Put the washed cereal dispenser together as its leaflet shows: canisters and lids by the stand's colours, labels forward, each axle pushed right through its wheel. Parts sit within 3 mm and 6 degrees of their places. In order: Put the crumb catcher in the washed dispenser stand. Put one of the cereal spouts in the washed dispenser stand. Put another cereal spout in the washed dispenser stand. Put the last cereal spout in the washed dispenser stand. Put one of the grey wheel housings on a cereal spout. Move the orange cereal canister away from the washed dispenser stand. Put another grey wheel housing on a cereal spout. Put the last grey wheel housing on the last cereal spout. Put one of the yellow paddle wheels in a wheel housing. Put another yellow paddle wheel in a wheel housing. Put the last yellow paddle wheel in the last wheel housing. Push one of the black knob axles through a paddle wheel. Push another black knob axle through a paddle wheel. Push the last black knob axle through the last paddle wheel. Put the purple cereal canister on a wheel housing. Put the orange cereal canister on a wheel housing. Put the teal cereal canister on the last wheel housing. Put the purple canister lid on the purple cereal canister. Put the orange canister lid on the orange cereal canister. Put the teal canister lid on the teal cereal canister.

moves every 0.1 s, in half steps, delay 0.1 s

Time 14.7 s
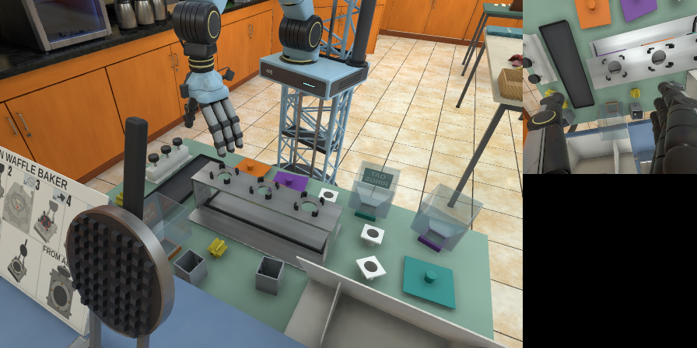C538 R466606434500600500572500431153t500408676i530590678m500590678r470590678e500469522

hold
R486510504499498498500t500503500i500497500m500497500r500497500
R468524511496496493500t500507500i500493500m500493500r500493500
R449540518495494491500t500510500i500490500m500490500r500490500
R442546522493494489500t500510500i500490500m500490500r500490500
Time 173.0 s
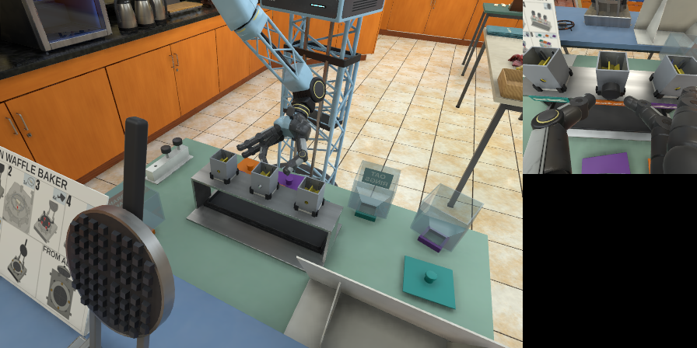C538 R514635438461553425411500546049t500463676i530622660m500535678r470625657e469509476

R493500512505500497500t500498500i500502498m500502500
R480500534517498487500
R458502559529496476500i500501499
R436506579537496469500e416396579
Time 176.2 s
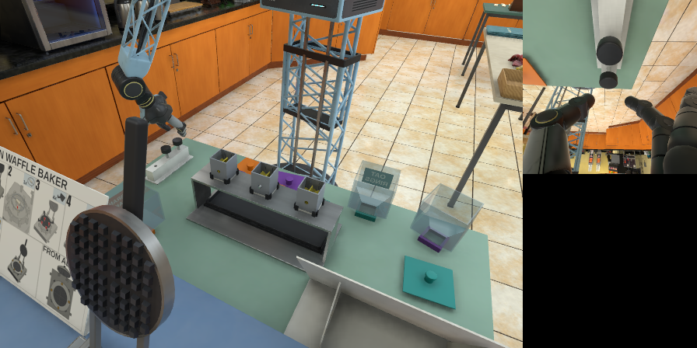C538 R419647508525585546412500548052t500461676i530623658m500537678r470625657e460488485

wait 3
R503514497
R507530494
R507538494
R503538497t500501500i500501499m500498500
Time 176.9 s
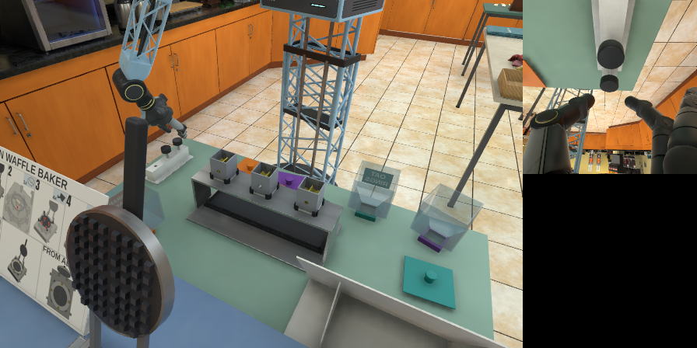C538 R420649508525585546412500548052t500461676i530623658m500537678r470625657e460491484

R500534500t500502500m500497500
R500530500t500507499i500499501m500489498r500496504
R500518500t500502500i500502498m500499500r500500501
R500506500
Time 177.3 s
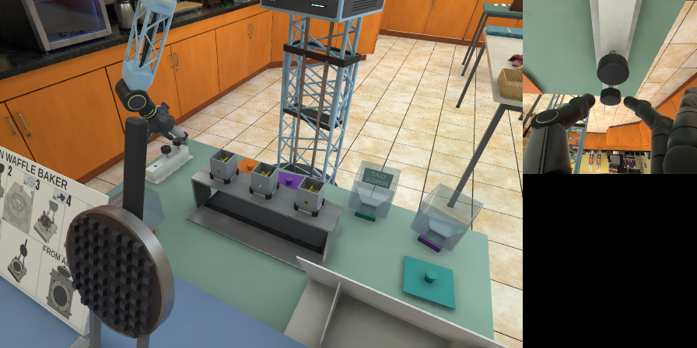C538 R420657507526585546412500548043t500464675i530622659m500531677r470624658e459498484

Rm500504501
Ri500503497r500501499
hold
hold
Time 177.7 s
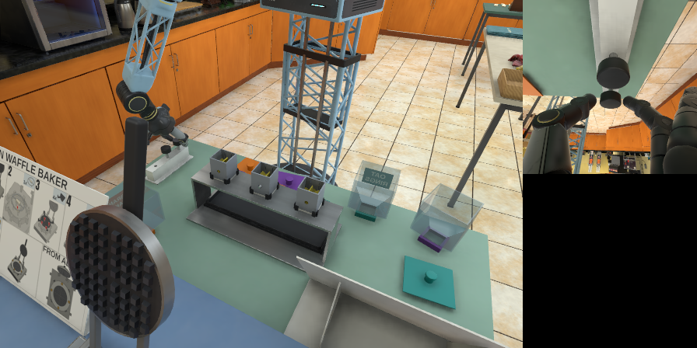C538 R420657507525585546412500548046t500464676i530622659m500534678r470624658e459498484

Ri500504496r500502498
hold
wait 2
Rt500503500i500503498m500496500r500502498
Rt500506500m500493500
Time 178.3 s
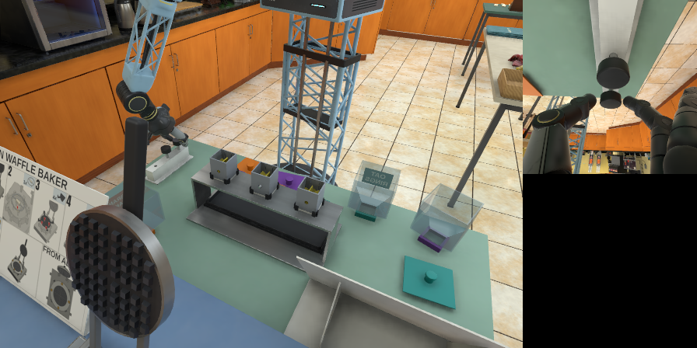C538 R420657507525585546412500548046t500464676i530622659m500534678r470623659e459498484

Rt500510500m500490500
Rt500511500m500490500
Rt500504499i500499501m500492498r500501499
Rt500510496i500493506m500481492r500498501
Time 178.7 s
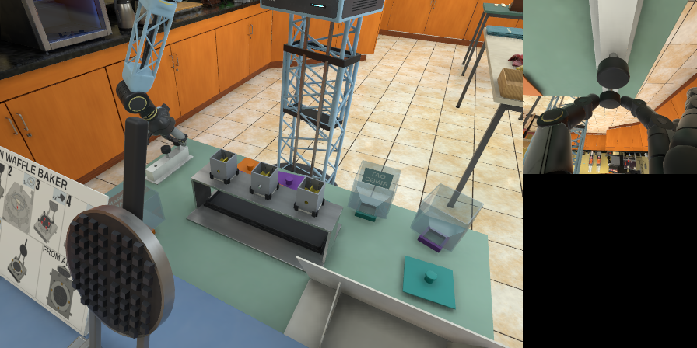C538 R420657507525585546412500548033t500472676i530624657m500527679r470622659e459498484

Rt500517493m500469486r500495504
Rt500519493i500492506m500470487r500493506
Rt500521493i500492506m500470488r500494504
Ri500492506r500495503
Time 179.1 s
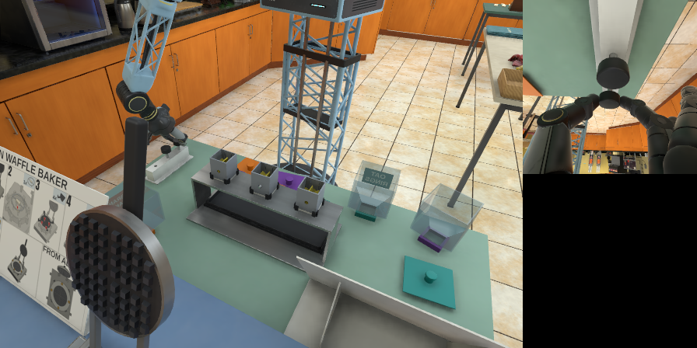C538 R420657507525585546412500548030t500471675i530618663m500525677r470614666e459498484

R500486500i500492505r500496503
R500460500i500492505r500492505
R500436500498498501500i500492505r500493504
R503428497497498503500i500492505r500497501
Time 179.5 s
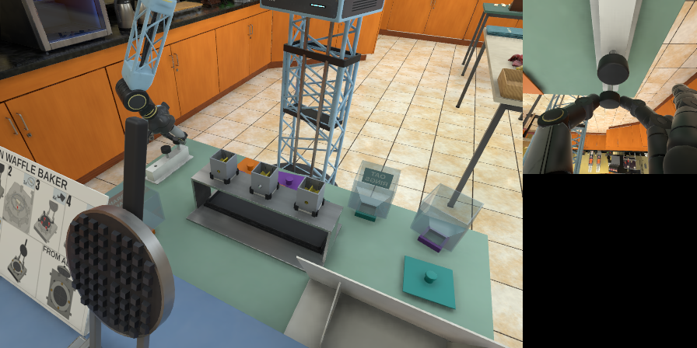C538 R420654507525585546412500548030t500472675i530608670m500525677r470609670e460495484

R519440487486500508500i500492505r500497501e523412500
R547460469469502515500i500494503r500495502e523398508
R570474458460500521500i500497501r500493503e515386525
R578482460459500524500r500494503e501394541
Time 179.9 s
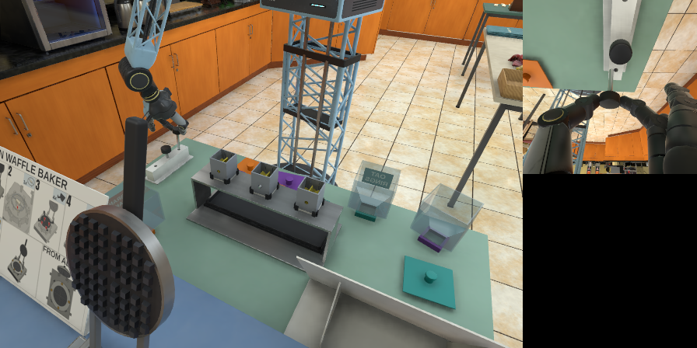C538 R424643504520591536412500547030t500472675i530599675m500525677r470602673e464477484

R581486462460500521500i500498501r500495502
R582488465460500519500
R581486470462500519500
R580486474462500519500
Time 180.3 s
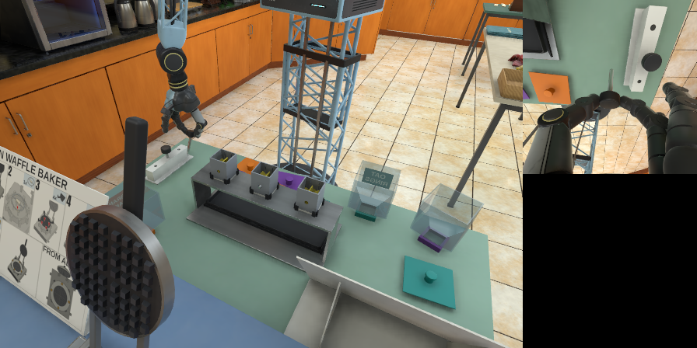C538 R442639494503600506412500547030t500472675i530596676m500525677r470594676e459456499

R581488472462500519500e421494598
R581488470462500519500
R583490469461500517500
R581490472459500517500
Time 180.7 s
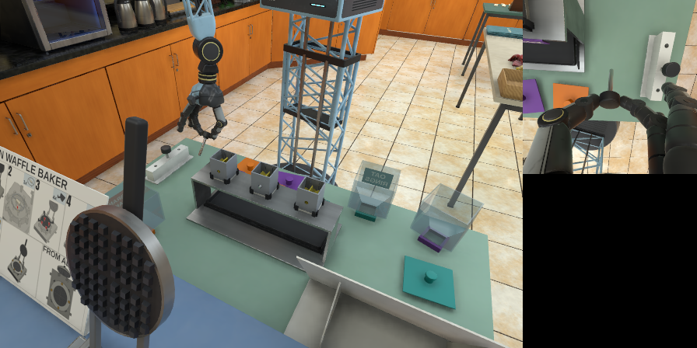C538 R458637488489598481411499546030t500472675i530596676m500525677r470594676e446457514

R577492471459500517500
R577492469460500519500
R578494467460500519500
R576496465458500520500e479632475
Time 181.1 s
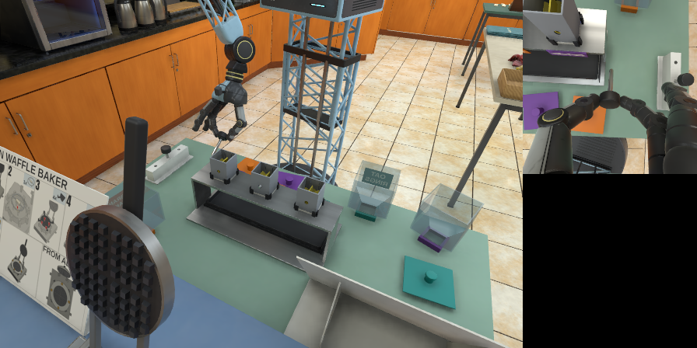C538 R472634483478589459411499546030t500472675i530595676m500525677r470594676e438469517

R569500463458502520500e507638442
R566504461456502520500e542636404
R555512458458500522500e553634405
R541520460462500521500
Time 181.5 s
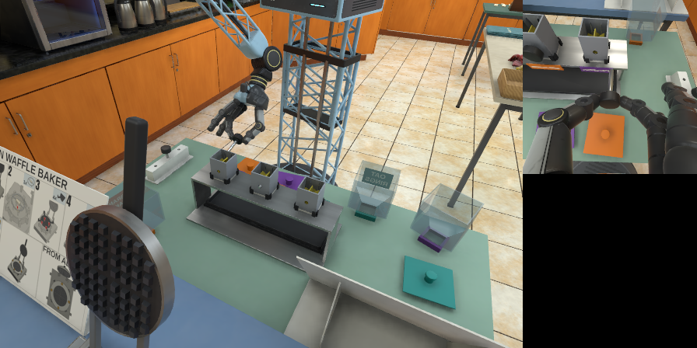C538 R485633475466570437412500547030t500472675i530595676m500525677r470594676e440493506

R521520471471500514500
R505514482e499562504
R499506488e490526517
R495502491
